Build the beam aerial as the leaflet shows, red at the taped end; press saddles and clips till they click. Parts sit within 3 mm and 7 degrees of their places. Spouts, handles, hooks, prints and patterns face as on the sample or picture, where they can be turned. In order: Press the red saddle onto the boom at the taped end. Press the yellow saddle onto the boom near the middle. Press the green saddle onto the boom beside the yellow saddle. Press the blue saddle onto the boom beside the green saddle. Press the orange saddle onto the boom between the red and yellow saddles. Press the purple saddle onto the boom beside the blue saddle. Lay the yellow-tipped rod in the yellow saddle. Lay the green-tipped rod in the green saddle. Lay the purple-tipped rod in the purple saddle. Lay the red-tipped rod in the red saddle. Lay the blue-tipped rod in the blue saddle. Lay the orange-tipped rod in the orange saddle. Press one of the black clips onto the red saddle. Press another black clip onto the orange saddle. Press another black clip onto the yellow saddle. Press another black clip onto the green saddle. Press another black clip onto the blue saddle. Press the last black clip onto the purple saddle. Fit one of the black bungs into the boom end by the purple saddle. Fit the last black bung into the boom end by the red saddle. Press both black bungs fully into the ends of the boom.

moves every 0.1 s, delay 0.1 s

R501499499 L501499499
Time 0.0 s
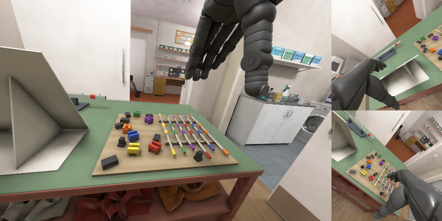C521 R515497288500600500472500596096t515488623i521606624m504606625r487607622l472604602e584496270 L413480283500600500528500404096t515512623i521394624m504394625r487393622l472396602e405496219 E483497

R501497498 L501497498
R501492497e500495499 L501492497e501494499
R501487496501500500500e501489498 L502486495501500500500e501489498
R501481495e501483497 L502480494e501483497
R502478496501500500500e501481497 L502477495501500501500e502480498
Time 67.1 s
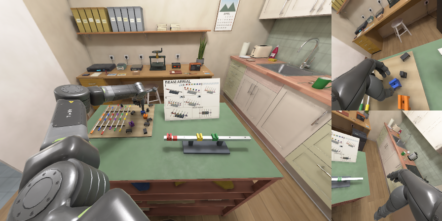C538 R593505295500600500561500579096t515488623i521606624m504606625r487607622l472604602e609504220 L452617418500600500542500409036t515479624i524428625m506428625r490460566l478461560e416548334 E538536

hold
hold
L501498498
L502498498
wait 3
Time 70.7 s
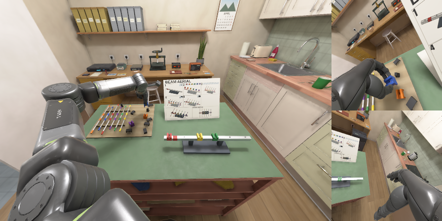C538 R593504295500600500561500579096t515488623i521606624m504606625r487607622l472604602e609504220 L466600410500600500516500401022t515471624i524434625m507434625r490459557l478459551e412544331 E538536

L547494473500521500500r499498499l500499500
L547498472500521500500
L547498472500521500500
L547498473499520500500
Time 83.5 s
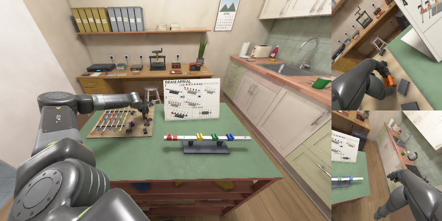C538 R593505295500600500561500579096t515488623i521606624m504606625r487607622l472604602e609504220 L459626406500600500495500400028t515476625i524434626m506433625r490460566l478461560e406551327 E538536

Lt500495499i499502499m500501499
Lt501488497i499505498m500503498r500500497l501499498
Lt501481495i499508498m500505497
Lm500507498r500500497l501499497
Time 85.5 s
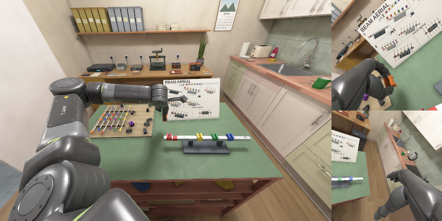C538 R593505295500600500561500579096t515488623i521606624m504606625r487607622l472604602e609504220 L500599367500600501498501400025t515474624i523434625m507434625r490458556l478458551e421541337 E538536

L544501458
L542503459
L535507465500499500500e548492511
L527509472
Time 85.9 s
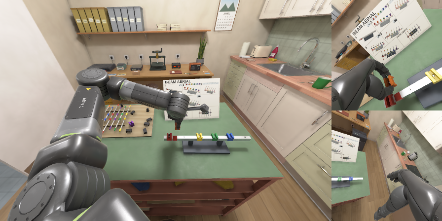C538 R593505295500600500561500579096t515488623i521606624m504606625r487607622l472604602e608504220 L517600352500600500499500400025t515474624i523434625m507434625r490458556l478458551e441536343 E538536

L518510482
L510509490
L504507495
L501504498
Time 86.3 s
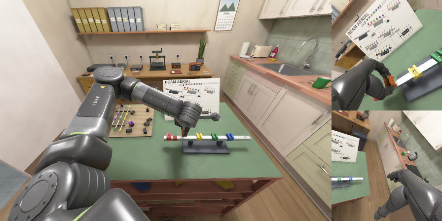C538 R593505295500600500561500579096t515488623i521606624m504606625r487607622l472604602e608504220 L522604347500600500500500400025t515474624i523434625m507434625r490458556l478458551e449537344 E538536

hold
L499500499
hold
hold
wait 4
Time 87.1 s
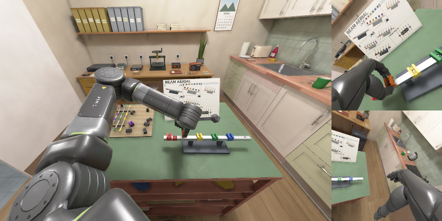C538 R593505295500600500561500579096t515488623i521606624m504606625r487607622l472604602e608504220 L522605347500600500500500400025t515474624i523434625m507434625r490458556l478458551e449537345 E538536

hold
L499505499500501499500
L499512499499502499500
L499514499t503484496r500499500
L500511499
L500507499
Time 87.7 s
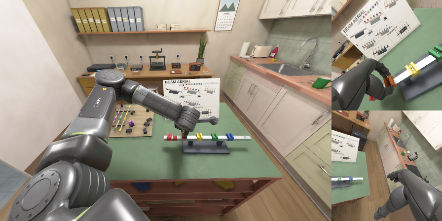C538 R593504295500600500561500579096t515488623i521606624m504606625r487607622l472604602e608504220 L522610347501600499498499400025t516474624i523434625m507434625r490457556l478458551e448540345 E538536

L500503499
hold
L499500499
hold
hold
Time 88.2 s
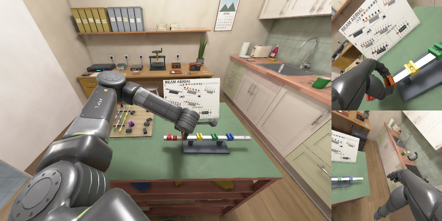C538 R593504295500600500561500579096t515488623i521606624m504606625r487607622l472604602e608504221 L522611347501600499498499400025t517474624i523434625m507434625r490457556l478458551e448541345 E538536

L500502499t502473491i499514495m499512495l501500501
L500504499t504460482i498521492m499518491
L499506499i497521492
L500508499t504460482
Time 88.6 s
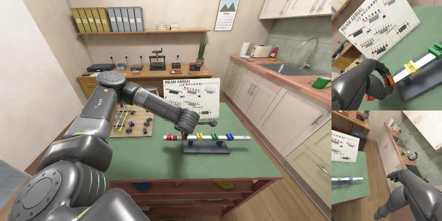C538 R593504295500600500561500579096t515488623i521606624m504606625r487607622l472604602e609504221 L522611347501600499498499400023t516472624i524434625m508435624r490457556l478458551e449541346 E538536

L500511499t504461482m498518491
L500512500m498518492
L499513500
hold
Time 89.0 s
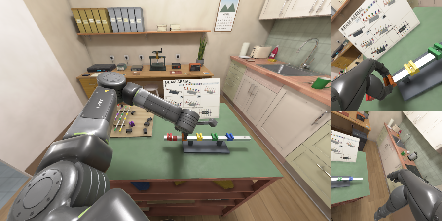C537 R593504295500600500561500579096t515488623i521606624m504606625r487607622l472604602e609504221 L522612348502600499498499400022t516471623i523434625m507434625r490457556l478458551e449541346 E538536

hold
L499505500t502479494i499511497m499510497
L499499500t500500501i500501500m500501500
L499498500t500501500i500499500m500499500
Lt500501500i500498500e500497500
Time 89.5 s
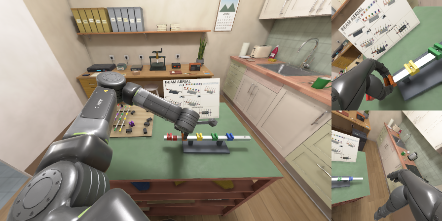C538 R593505295500600500561500579096t515488623i521606624m504606625r487607622l472604602e608504220 L522611347501600498498498400026t516474624i523433626m507433625r490457556l478458551e448541345 E538536

Lt500500499i500498500m500498500
Lt500501499i500497500m500497500
L500499499t499508500i500492500m500492500r500502503l500502502
Lt499510500i500494500r500501503l500501503
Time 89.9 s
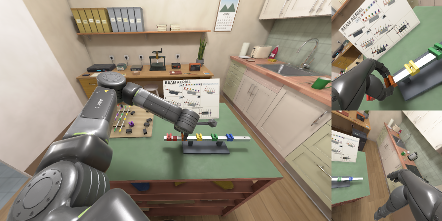C538 R593505295500600500561500579096t515488623i521606624m504606625r487607622l472604602e609504221 L522612347501600499498499400030t516476623i523430626m507430625r490457556l478458551e448541345 E538536

Lt499507501r500502507l500502506
Lt500502501i501499500
Lr500500503l500500503
L499497499t500499500r500500502l501500502
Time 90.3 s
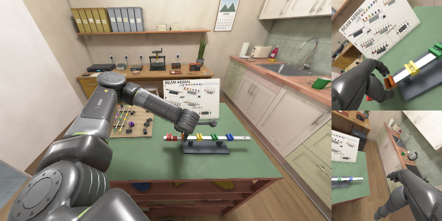C538 R593505295500600500561500579096t515488623i521606624m504606625r487607622l472604602e609504220 L522612347501600499498499400044t515484624i524424626m507424625r490460564l478461557e449541345 E538536

L498490500t500499500r500500502
L496483501500501500500
L491480503498505500500l500500501
L487480506495510500500
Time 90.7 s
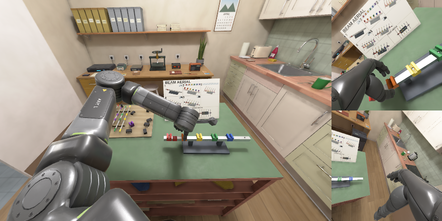C538 R593505295500600500561500579096t515488623i521606624m504606625r487607622l472604602e608504220 L520607348501600498495498400043t515483625i524424626m507424625r490459565l479461559e445539344 E538536

L482484508493514501500
L480488510492516501500
L479492511491517502500
L479493511491518502500
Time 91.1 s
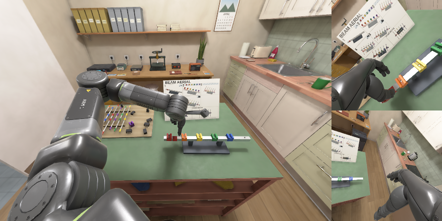C538 R593505295500600500561500579096t515488623i521606624m504606625r487607622l472604602e609504220 L514602351498599489478489403043t515483625i524424626m507424625r490459566l478461560e429540340 E538536

L479496511493519502500
L478497511495520502500
L477499511498520502500
L476500510500521501500
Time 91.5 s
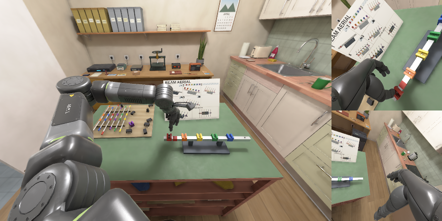C538 R593505295500600500561500579096t515488623i521606624m504606625r487607622l472604602e609504220 L504601356491598481451479415043t515483625i524424626m507424625r490459566l478461560e418543335 E538536

L475501510500521500500
L475501511500521500500
L475501511501520500500
L475501510501521500500
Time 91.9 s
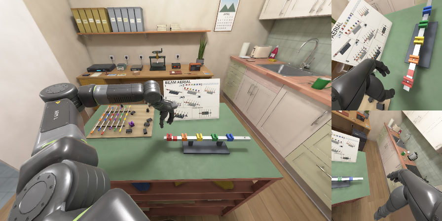C538 R593505295500600500561500579096t515488623i521606624m504606625r487607622l472604602e609504220 L495602360486598484432479430043t515483625i524424626m507424625r490459566l478461560e408547329 E538536

L475501510500521500500
L476501510500521500500
L476502511501521500500
L476502511501521500500
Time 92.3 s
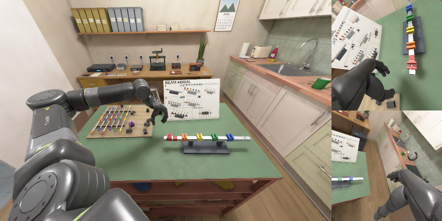C538 R593505295500600500561500579096t515488623i521606624m504606625r487607622l472604602e609504220 L484603365483598490413480454043t515483625i524424626m507424625r490459566l478461560e402550324 E538536

L475501511500521500500
L475501510500521501500
L475501510501521501500
L476501510501521500500
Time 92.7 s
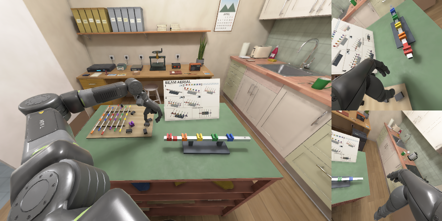C538 R593505295500600500561500579096t515488623i521606624m504606625r487607622l472604602e609504220 L474604370480598495404480481043t515483625i524424626m507424625r490459566l478461560e400551322 E538536

L476501511500520500500
L475501511500521500500
L475502510500521501500
L476502510501521501500
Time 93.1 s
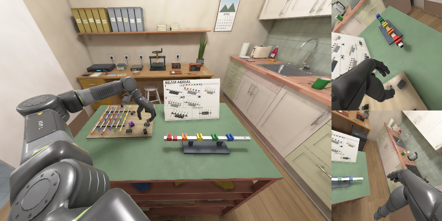C538 R593505295500600500561500579096t515488623i521606624m504606625r487607622l472604602e609504220 L465604374480598500402480504043t515483625i524424626m507424625r490459566l478461560e400551321 E538536

L476502511501521500500
L476502511500521500500
L475503511500521500500
L475504510500520500500
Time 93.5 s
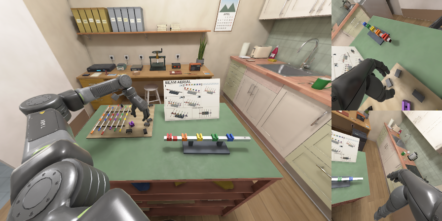C538 R593505295500600500561500579096t515488623i521606624m504606625r487607622l472604602e609504220 L455606379481598506407480532043t515483625i524424626m507424625r490459566l478461560e401551323 E538536

L477504510499519498500
Re499500501 L478506510497519495500e511495510
L479508510496519493500
L479509510495518493500
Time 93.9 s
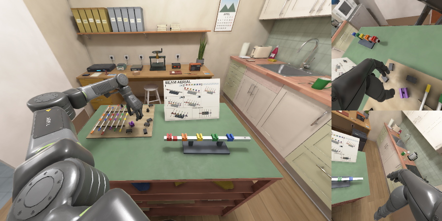C538 R593505295500600500561500579096t515488623i521606624m504606625r487607622l472604602e609504220 L445609383490599508420487558043t515483625i524424626m507424625r490459566l478461560e405549327 E538536

L482512508494517494500
L485513506494516495500
L490513504496513496500
L494511502497509497500
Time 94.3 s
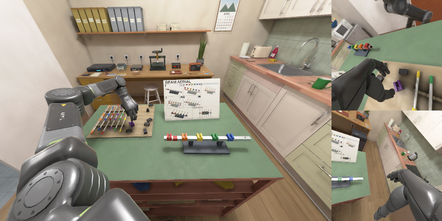C538 R593505295500600500561500579096t515488623i521606624m504606625r487607622l472604602e609504220 L439613386498600502432497573043t515483625i524424626m507424625r490459566l478461560e414550333 E538536

L497510501
L498508500
L499505499
hold
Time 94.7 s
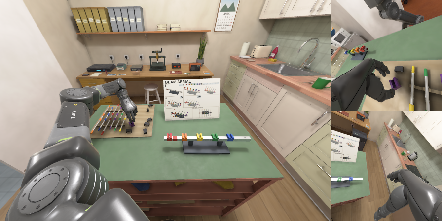C538 R593505295500600500561500579096t515488623i521606624m504606625r487607622l472604602e609504220 L438618386500600500436500577043t515483625i524424626m507424625r490459566l478461560e417552335 E538536

L501500499
L501499499
hold
hold
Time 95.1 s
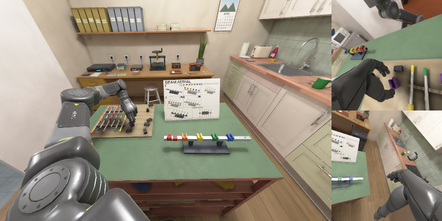C538 R593505295500600500561500579096t515488623i521606624m504606625r487607622l472604602e609504220 L438618386500600500436500577043t515483625i524424626m507424625r490459566l478461560e417552335 E538536

hold
L500500498
L500507498
L501514498500500499500
L501517499
L500516499
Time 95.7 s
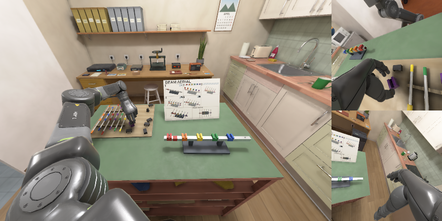C538 R593505295500600500561500579096t515488623i521606624m504606625r487607622l472604602e609504220 L438623386501600500436501577043t515483625i524424626m507424625r490459566l478461560e418554336 E538536

L500510499
Lt500497500i500503500m499503500
L501499499t500495500i500506500m499505500
L500499498t500495500m500505500
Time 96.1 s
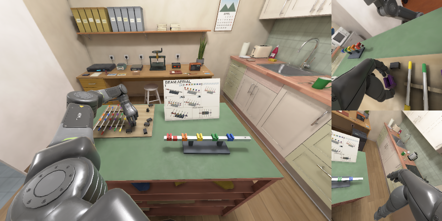C538 R593505295500600500561500579096t515488623i521606624m504606625r487607622l472604602e609504220 L438626386501600500436501577038t515480625i524427626m506427625r490459566l478461560e419555336 E538536

Lt500495500i500506500m500505500
L500499499t500496500i500506500m500505500
Lt500495500i500506500m500505500
Lt499500500i500501500m500505500
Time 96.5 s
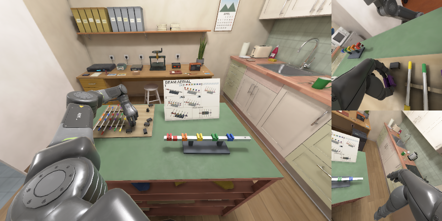C538 R593505295500600500561500579096t515488623i521606624m504606625r487607622l472604602e609504220 L438626386501600500436501577029t515476625i524433626m506432625r490459566l478461560e419556336 E538536

Lt500496499i499503499m500501499
Lt501488497i499505498m500503498r500500498l501500498
Lt502481495i499508497m500506497r500500497
L500499498t502482495i499509498m500507498l501500497
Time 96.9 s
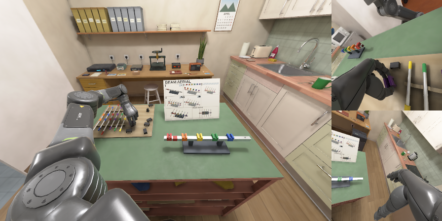C538 R593505295500600500561500579096t515488623i521606624m504606625r487607622l472604602e609504220 L438626386501600500436501577026t515475624i524434625m506433625r490459564l479461558e419556336 E538536

Lr500500497
Lr500500497l501500498
L500494499i499510497m499508497l500500498
L500486499r500500497l500500498
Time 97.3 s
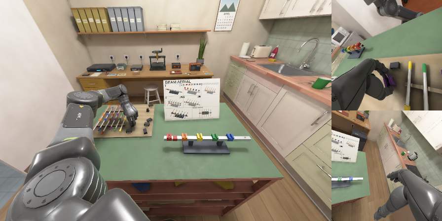C538 R593505295500600500561500579096t515488623i521606624m504606625r487607622l472604602e609504220 L438626386500600500436500577025t515474624i524434626m506434625r490460561l479461555e419555336 E538536

L503474498500498500500
L506462497500495500500r500499497l500499498e488484494
L513456495500491500500
L521455493500485500500
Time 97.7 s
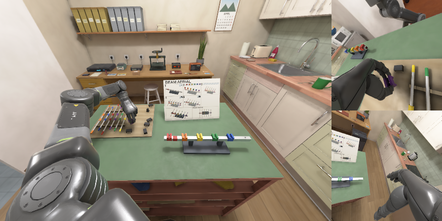C538 R593505295500600500561500579096t515488623i521606624m504606625r487607622l472604602e609504220 L439615386500600500433500574025t515474624i524435625m506434625r490459558l478460553e414550333 E538536

L531460491500481500500m500507498r500499498l500499498
L539468489500479500500
L546479487500478500500
L551488486500478500500
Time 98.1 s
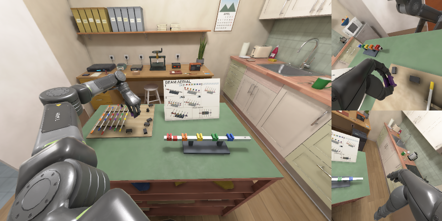C538 R593505295500600500561500579096t515488623i521606624m504606625r487607622l472604602e609504220 L452601383500600500416500555025t515474624i524435625m506434625r490458556l478459551e407548328 E538536

L552494486500479500500
L552497485500479499500
L552499485500478499500
Re499499501 L553500485500478499500e502496501
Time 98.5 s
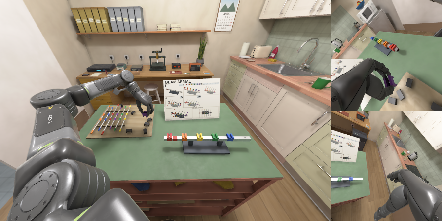C538 R593505295500600500561500579096t515488623i521606624m504606625r487607622l472604602e609504220 L472599378500600500404500529025t515474624i524435625m506434625r490458556l478459551e405549326 E538536

L553500486500478500500
L553499486500478500500
L552500486500478500500
L553500486500479499500
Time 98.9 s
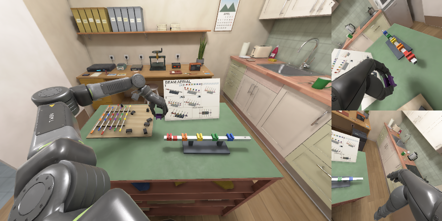C538 R593505295500600500561500579096t515488623i521606624m504606625r487607622l472604602e609504220 L493599373499600500400499499025t515474624i524435625m506434625r490458556l478459551e409546329 E538536

L552499486500479499500
L552499485500478499500e529483516
L552499485500478500500
L552498485501478500500
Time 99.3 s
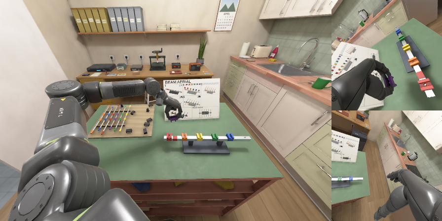C538 R593505295500600500561500579096t515488623i521606624m504606625r487607622l472604602e609504220 L516599367500600500405500467025t515474624i524435625m506434625r490458556l478459551e420540336 E538536

L552499485500478500500
L552498486500478499500
L552499486500478499500e556485513
L552498486501478499500e560484509
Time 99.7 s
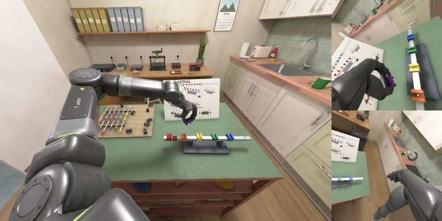C538 R593505295500600500561500579096t515488623i521606624m504606625r487607622l472604602e609504220 L533599363500600500417500445025t515474624i524435625m506434625r490458556l478459551e439534342 E538536

L552498485501478500500
L551499485500478500500
L552498485500478499500
L551499486500479499500e567496491
